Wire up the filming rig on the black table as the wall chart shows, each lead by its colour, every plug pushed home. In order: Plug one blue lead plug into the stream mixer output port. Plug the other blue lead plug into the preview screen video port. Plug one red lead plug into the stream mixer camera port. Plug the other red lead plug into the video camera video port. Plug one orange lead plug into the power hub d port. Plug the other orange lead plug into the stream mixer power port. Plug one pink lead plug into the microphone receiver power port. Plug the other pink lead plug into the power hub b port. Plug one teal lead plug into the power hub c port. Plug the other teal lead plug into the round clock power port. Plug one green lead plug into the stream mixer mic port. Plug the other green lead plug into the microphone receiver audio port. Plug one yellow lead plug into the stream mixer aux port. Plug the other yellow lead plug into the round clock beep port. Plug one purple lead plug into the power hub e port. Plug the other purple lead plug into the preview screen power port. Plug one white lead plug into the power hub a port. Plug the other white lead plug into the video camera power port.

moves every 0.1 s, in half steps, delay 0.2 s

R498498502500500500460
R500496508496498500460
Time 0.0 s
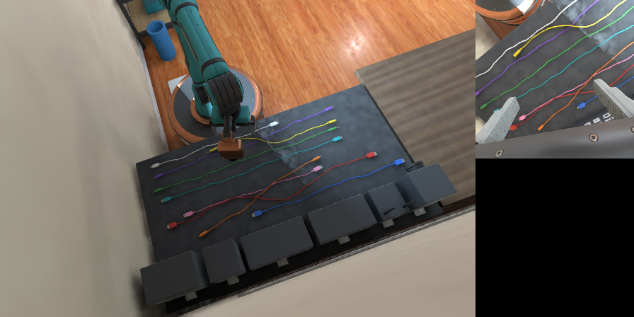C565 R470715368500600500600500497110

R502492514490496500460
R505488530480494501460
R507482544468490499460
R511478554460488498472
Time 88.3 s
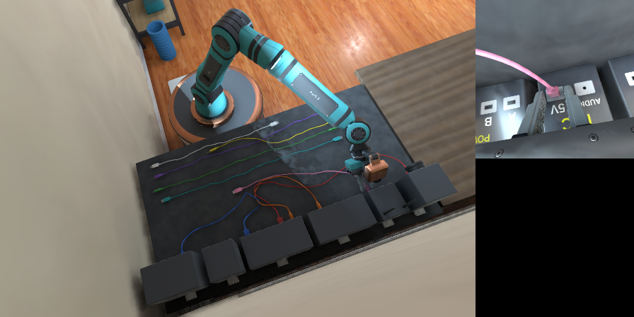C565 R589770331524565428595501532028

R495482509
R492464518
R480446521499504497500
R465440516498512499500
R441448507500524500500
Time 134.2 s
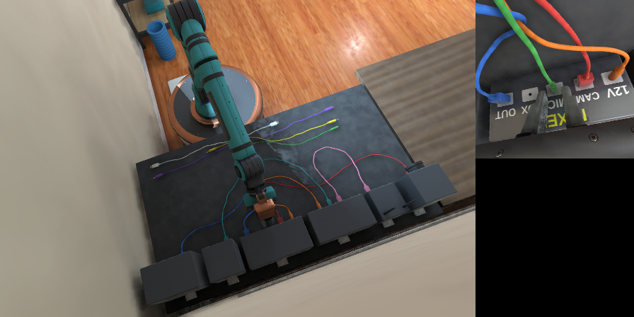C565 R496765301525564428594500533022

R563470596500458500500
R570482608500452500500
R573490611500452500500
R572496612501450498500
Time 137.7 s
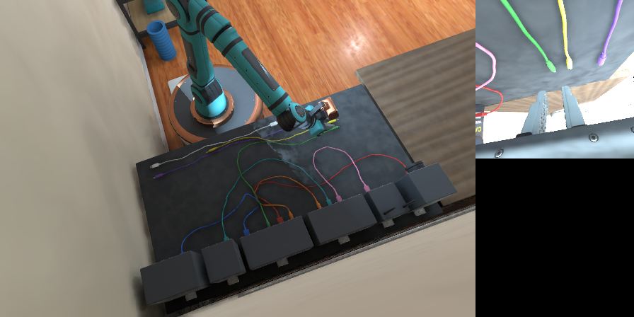C565 R566769400572565524469500595022

R505534504
R501516503
hold
hold
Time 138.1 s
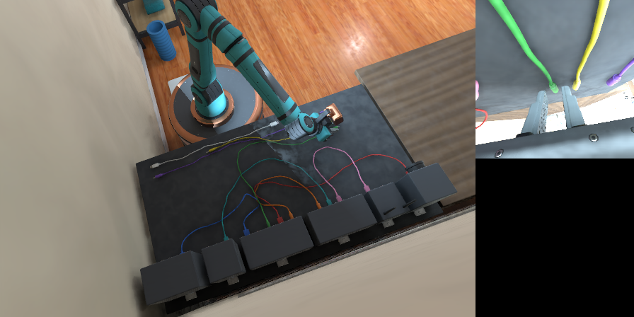C565 R569779401571564530461500592022

R497498501
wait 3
R498498504500500500478
hold
hold
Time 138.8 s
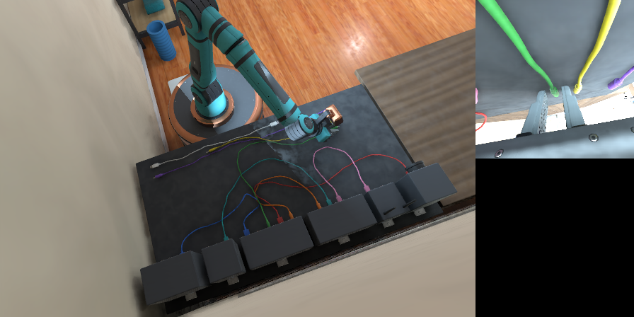C565 R569779401571564530461500592021

R497496501
R497494501
R497482501
R500466500500502500500
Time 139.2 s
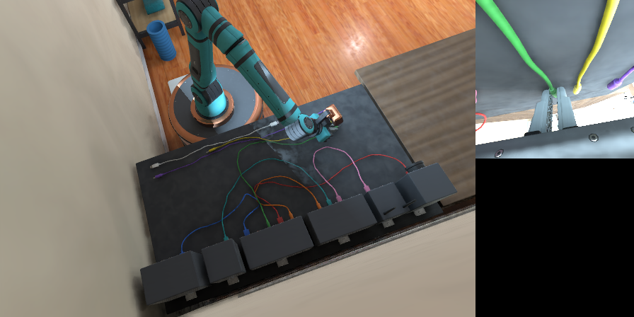C565 R569779401571564530461500592009

R503442493500506500500
R510424482500514500500
R518426466500526500500
R527442453500538500500
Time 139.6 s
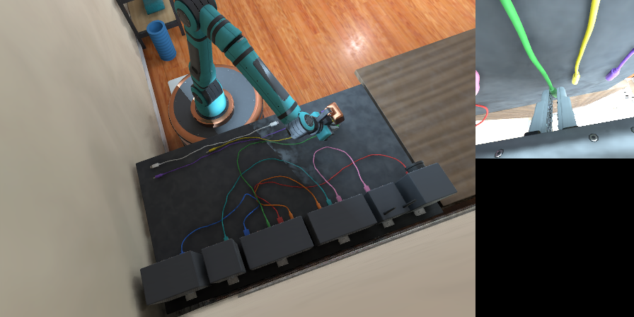C565 R570772400571564528464500593009

R532464443498546499500
R532482440498550499500
R531492441498552500500
R530496442498552500500
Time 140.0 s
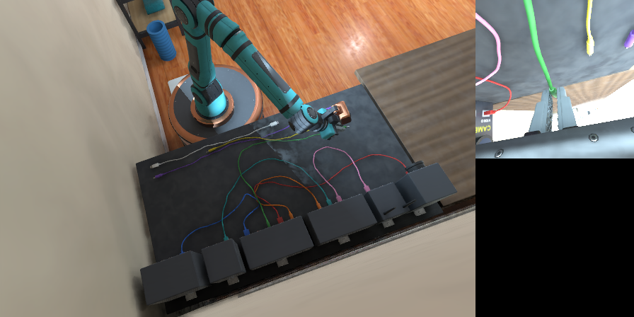C565 R575765391576565511486499599009

R530496442498552498500
R528496444498552498500
R526498444498550498500
R526498445498550500500
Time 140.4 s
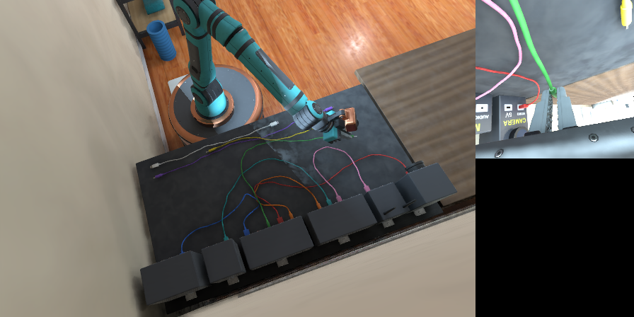C565 R580764381576564489515499599009

R523500448498548500500
R521498452498546501500
R520496458500542500500
R518496461500538500500
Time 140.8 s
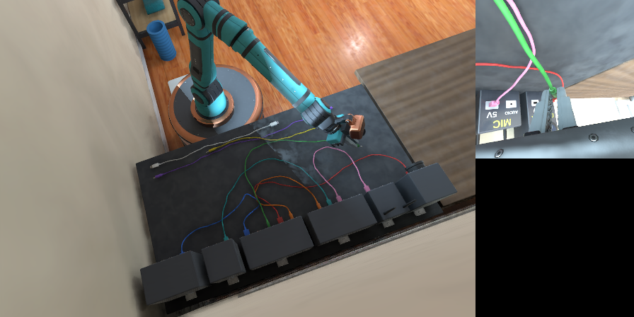C565 R584765372569565468542500591009

R517496464499536498500
R516496465497534499500
R516496463497536499500
R516496461500536500500
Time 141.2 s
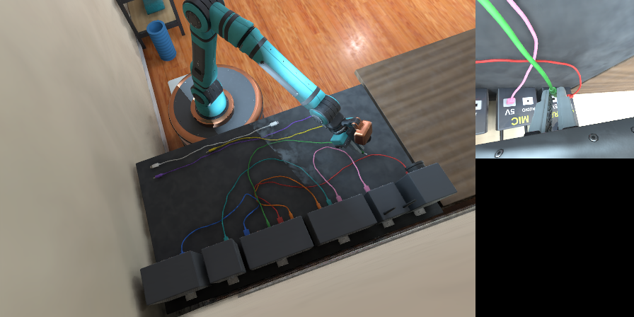C565 R587765366561565455560500580009

R519496456500540500500
R518496451499544499500
R522500440497548500500
R525504434497550500500
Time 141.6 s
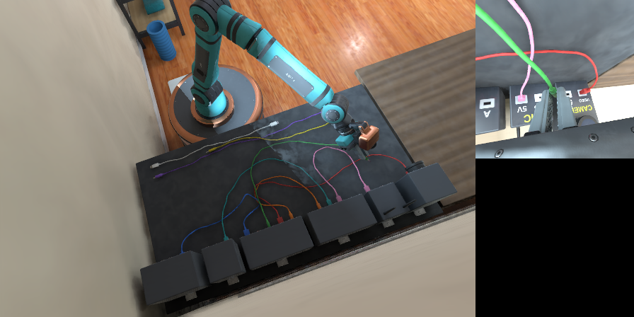C565 R590765359550565443576500565009

R527512428498548499500
R526518426498544499500
R522520435498534499500
R517516450497524501500
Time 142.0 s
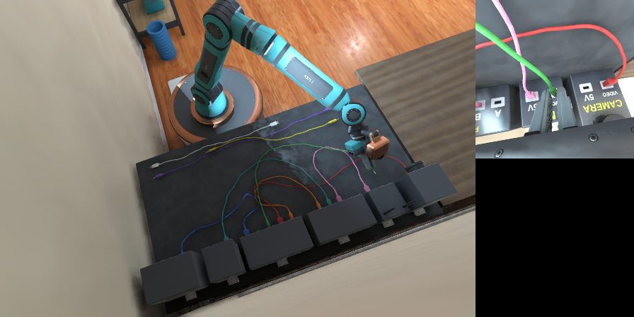C565 R595767347533565431590500543009

R510508470498514499500
R503502486
hold
R497496501
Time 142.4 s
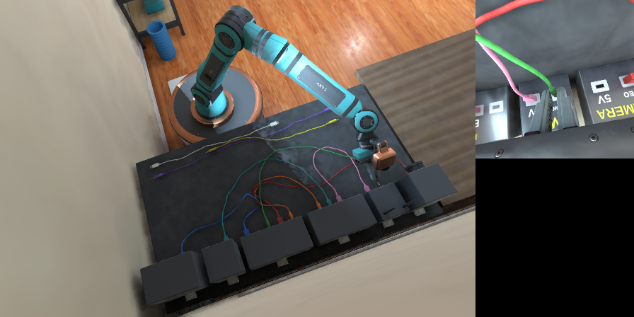C565 R597770340525564428595500532009

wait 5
R497494501
hold
hold
hold
hold
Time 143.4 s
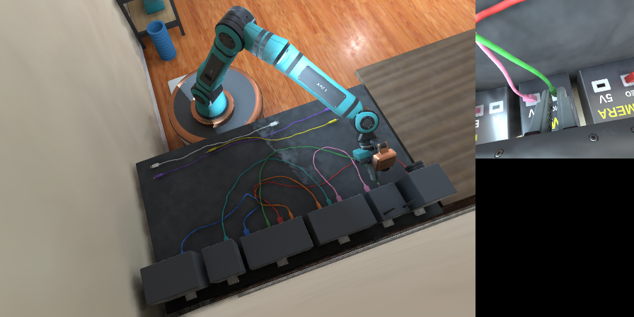C565 R597769340525564427595500532009

R500500500
R501502496
R503504492
R501500490
R502498488
R502496488
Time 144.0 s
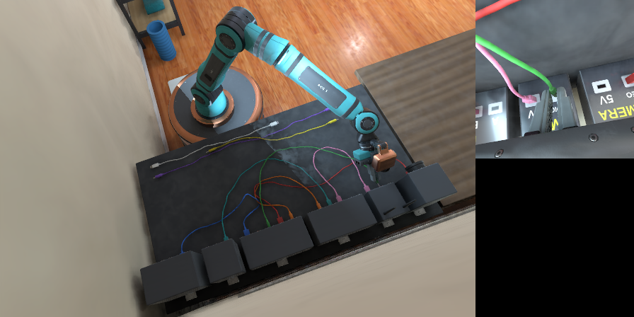C565 R598770339525564427595500532009

R504498489
R504498489
R504496489
R502496488
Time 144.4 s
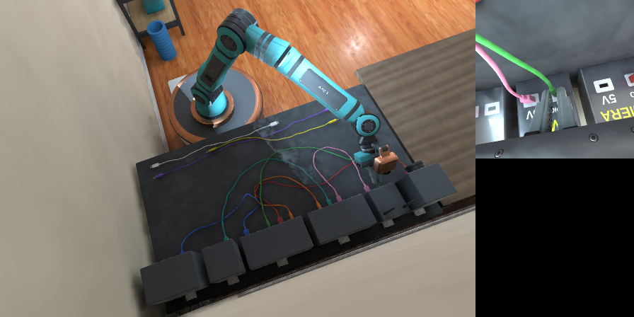C565 R598770337525564428595500532009

R503496486500500500500
R503496486
R505496485
R506496483
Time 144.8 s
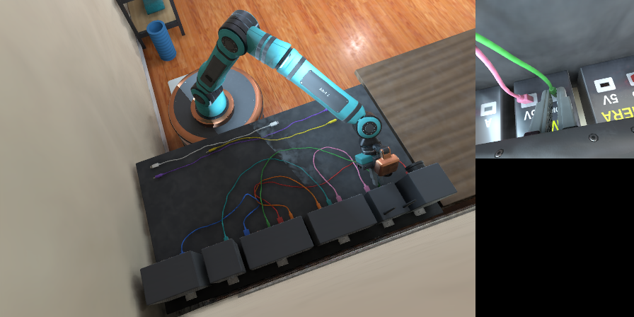C565 R599770335525565428595500533009

R504496482
hold
R500496494
R498496499
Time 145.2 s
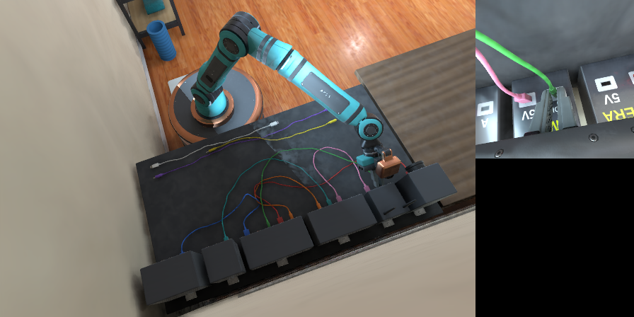C565 R600770334525565428595500532009

R497496501
hold
hold
R497496501500500500500
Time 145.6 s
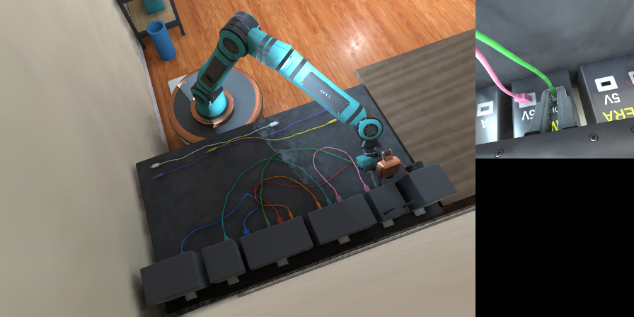C565 R600770334525565428595500533009

hold
hold
hold
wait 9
R499496502500500500513
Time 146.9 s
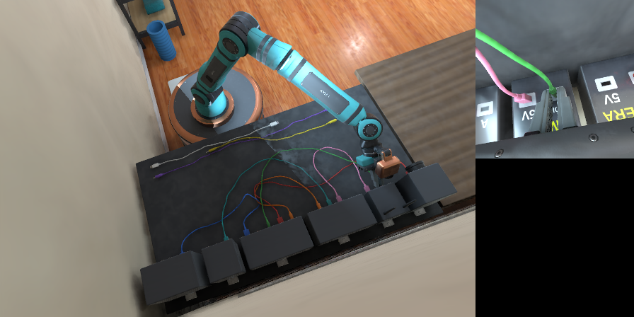C565 R600770334525565428594499533009

hold
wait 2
R495488507
R492470516497502501500
R486450527497498501500
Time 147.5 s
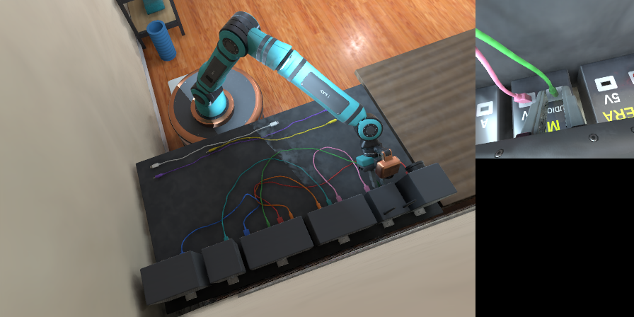C565 R600770334525565428594500533022

R481438538498492499500
R472442550500482500500
R460454569500470500500
R449468587500460500500
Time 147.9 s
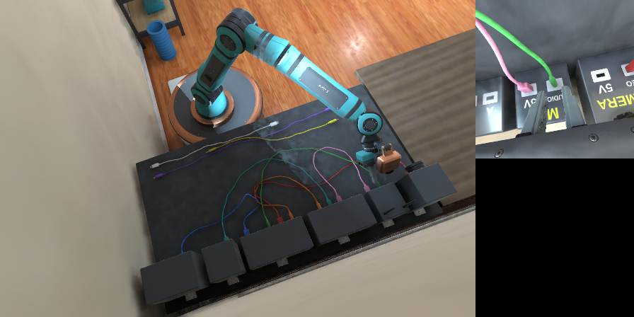C565 R597762339528564429593500536022

R440480601500452500500
R439490606501450498500
R438496605501450498500
R441498603501452498500
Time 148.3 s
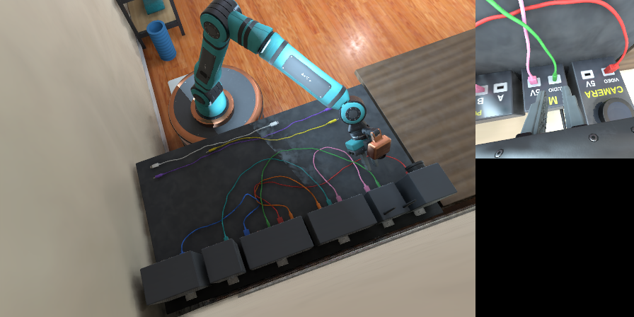C565 R590758352542564436584501555022

R444496596500456500500
R449496589500460500500
R450498585500462500500
R451498582503462500500
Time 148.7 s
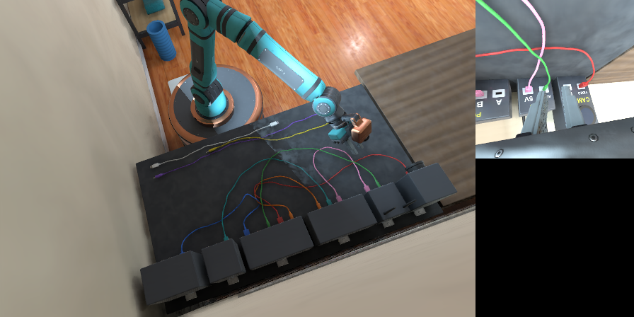C565 R580758369557564449566500575022

R449498585503460500500
R445496594502456499500
R440496603500454500500
R436498609500452500500
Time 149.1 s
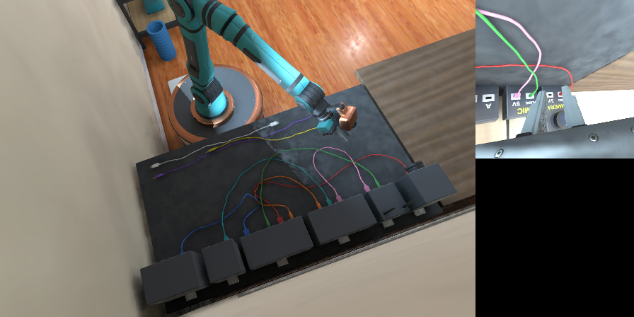C565 R572758382567565463548500588022

R437498607500452500500
R442500601502454499500
R449500587502460499500
R461498565502470500500
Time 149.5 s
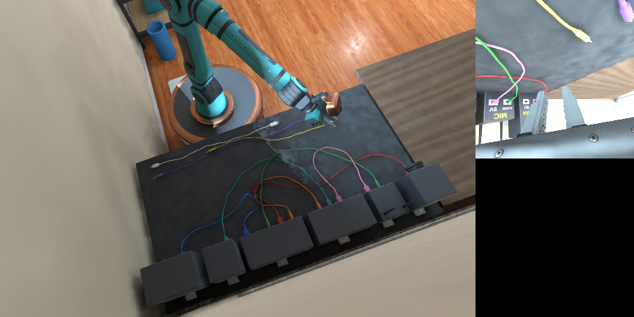C565 R562759399574564481524501597022

R472498545502478500500
hold
hold
hold
